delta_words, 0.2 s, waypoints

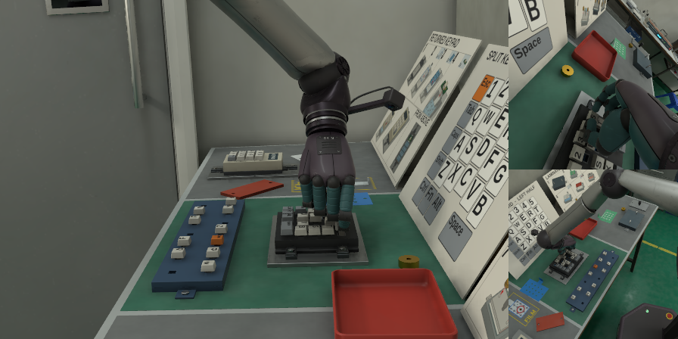R 106 309 868, 0 100 -1, -7 -1 -100, 5, tips 18 33 106, 19 60 108, 7 45 63, -10 42 56, -22 42 51. Base. Camera 341, -1 24 97, 100 5 0

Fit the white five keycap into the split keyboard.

R right 0 tipright 1 open 3t500497501i500503500m500500500r500500500l500500500 B501500500
